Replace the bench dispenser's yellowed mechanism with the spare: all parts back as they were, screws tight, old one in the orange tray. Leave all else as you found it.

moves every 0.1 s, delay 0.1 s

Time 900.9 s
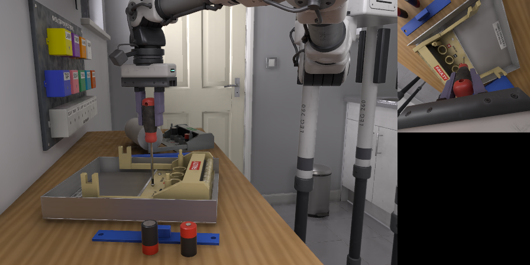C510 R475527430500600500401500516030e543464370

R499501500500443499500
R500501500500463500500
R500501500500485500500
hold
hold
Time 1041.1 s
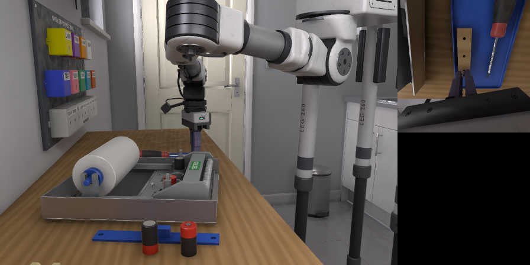C510 R499558490500600500463500593008e500478402

R499475500
R499470499
R497460496500501500500
R493454489499503500500e514483487
R485462475500508500500
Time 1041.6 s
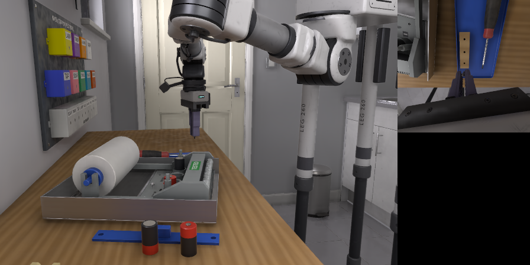C510 R497540488500600500465500594008e505469399

R478477461500513500500
R472490452500516500500
R471497451500516500500
R471502450500516500500
R472506451500516500500
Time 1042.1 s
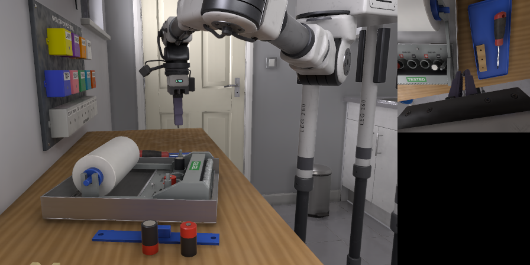C510 R485534465500600501489500599008e519473381

R475517457500514501500
R480529467500511501500
R488539480499507501500
R494543490499504500500e500526495
R498540497e498524497
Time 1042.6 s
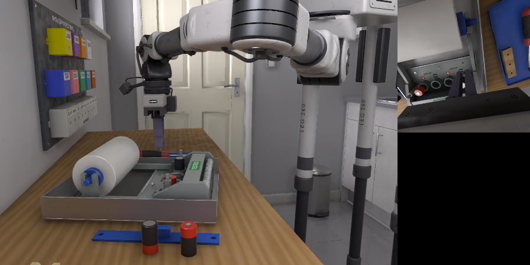C510 R477549450500600500506500600008e525484375

R499533500e497518500
R500519500500500501500
hold
R501500500
hold
